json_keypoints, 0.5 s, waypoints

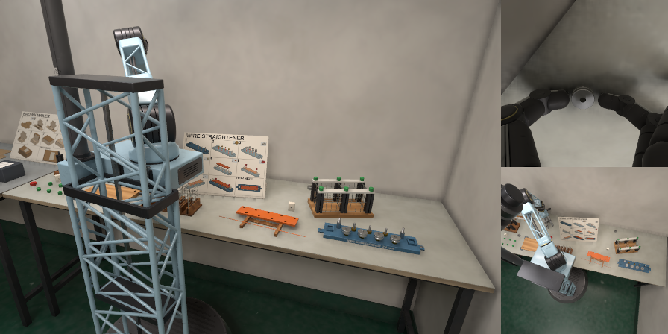R 570 444 9, 0 0 -100, -64 -77 0, 39, tips 0 -33 158, 30 125 157, 0 29 160, -30 124 157. Base. Camera -694 -687 653, 85 38 -36, 41 -91 2
{"arm": {"points": [569.2, 444.0, 129.0, 588.5, 466.7, 9.0, 550.8, 421.1, 8.9], "thumb": [0.0, -33.2, 157.7], "index": [30.3, 124.8, 156.7], "middle": [0.0, 29.4, 159.8], "ring": [-30.3, 124.4, 156.9]}, "base": [0.0, 0.0, 0.000]}

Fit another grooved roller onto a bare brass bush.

{"arm": {"points": [568.6, 444.1, 123.7, 580.7, 458.2, 3.8, 557.7, 430.3, 3.6], "thumb": [0.0, -28.2, 156.6], "index": [30.3, 120.8, 160.2], "middle": [0.0, 21.4, 158.1], "ring": [-30.3, 120.9, 159.9]}, "base": [0.0, 0.0, -0.001]}
